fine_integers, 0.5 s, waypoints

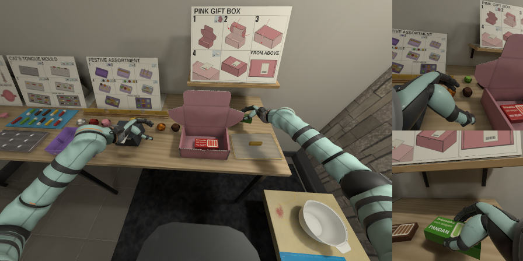R 667 -198 83, 16 73 -67, 98 -22 0, 43, tips 13 12 105, 18 65 106, 3 69 106. L 487 221 143, 20 -74 -65, -97 -26 0, 64, tips 12 -1 105, 18 -77 105, 3 -78 105. Base. Head 4 42. Camera 148 6 558, 65 5 -76, 6 -100 -1
66689,-19817,8284,-19353,-15517,-8580,4273,1309,1180,10476,1755,6487,10554,283,6939,10609,48745,22139,14281,19528,-14967,9040,6362,1250,-116,10465,1771,-7720,10547,303,-7758,10532,0,0,0,641,7271

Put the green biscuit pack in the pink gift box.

62017,-25124,11284,-19348,-15517,-8584,2789,1435,3763,9876,1681,5069,10286,343,5554,10337,48764,22185,14267,19527,-14966,9041,6341,1237,-125,10466,1770,-7701,10549,305,-7748,10534,14,14,5,643,7268
